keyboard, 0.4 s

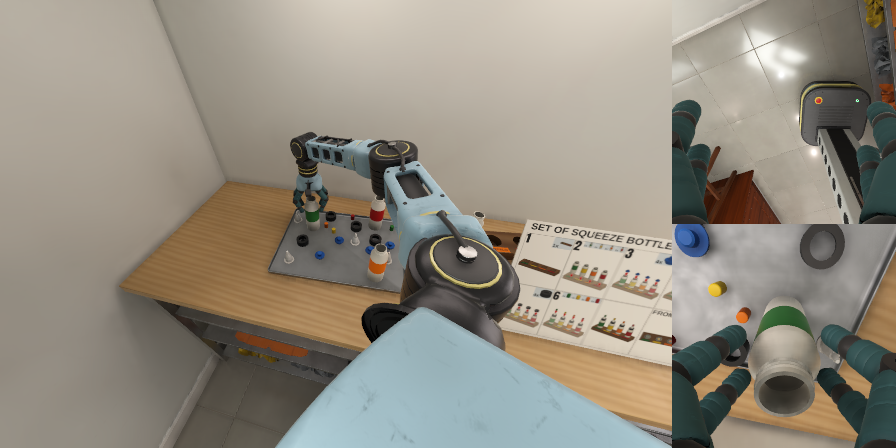R -86 512 618, 0 100 0, -100 0 -8, 51, tips 19 -34 131, 19 34 131, -19 34 131, -19 -34 131. L -525 360 -128, 0 100 0, 58 0 81, 112, tips 19 66 131, 19 -66 131, -19 -66 131, -19 66 131. Base. Head -54 44. Camera 625, 0 70 72, 100 0 0

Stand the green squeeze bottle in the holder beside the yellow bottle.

R> f1 x9 thumb 0 6 0 index 0 -5 0 middle 0 -5 0 ring 0 6 0
